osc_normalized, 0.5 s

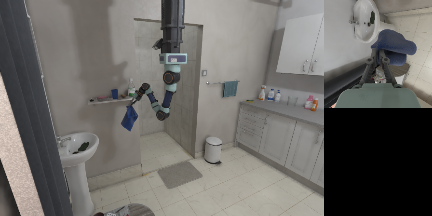R 260 317 1204, 18 64 -74, 17 -77 -62, 4. Base. Camera -1217 536 1630, 90 -33 -30, -35 -94 0

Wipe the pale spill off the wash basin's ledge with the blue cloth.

[0.000, 0.000, 0.000, 0.000, 0.000, 0.000, 1.00, 0.011, 0.248, 0.071]
